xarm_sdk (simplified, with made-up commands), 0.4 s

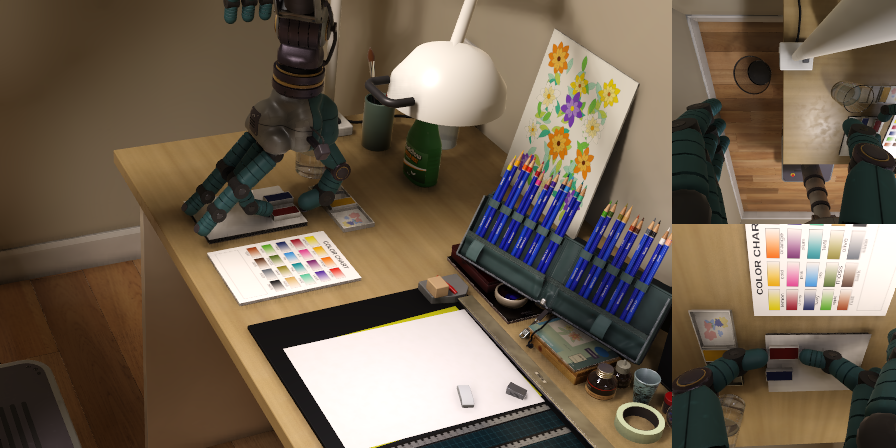R 679 -86 19, -4 0 -100, -100 -1 4, 48, tips 0 -40 208, 37 164 206, 0 37 211, -37 159 211. L 782 247 205, 0 0 -100, 0 -100 0, 202, tips 0 120 232, 37 -117 234, 0 -117 234, -37 -117 234. Camera -16 -1586 1030, 40 75 -53, 90 -43 7
right.set_servo_cartesian([679.3, -85.7, 19.2, 177.9, 0.2, -89.3])
right.set_gripper_position(203)
right.move_thumb(0.0, -39.8, 208.2)
right.move_index(36.8, 163.9, 206.5)
right.move_middle(0.0, 36.7, 210.9)
right.move_ring(-36.8, 159.2, 211.1)
left.set_servo_cartesian([781.7, 246.9, 205.3, 180.0, 0.1, 0.0])
left.set_gripper_position(850)
left.move_thumb(0.0, 119.6, 231.8)
left.move_index(36.8, -116.9, 234.5)
left.move_middle(0.0, -116.9, 234.5)
left.move_ring(-36.8, -116.9, 234.5)

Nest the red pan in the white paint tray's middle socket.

right.set_servo_cartesian([679.5, -84.8, 19.2, 178.0, 0.3, -89.3])
right.set_gripper_position(163)
right.move_thumb(0.0, -34.8, 208.2)
right.move_index(36.9, 163.8, 206.8)
right.move_middle(0.0, 31.6, 210.9)
right.move_ring(-36.9, 165.0, 205.5)
left.set_servo_cartesian([781.7, 247.0, 205.2, 180.0, 0.0, 0.0])
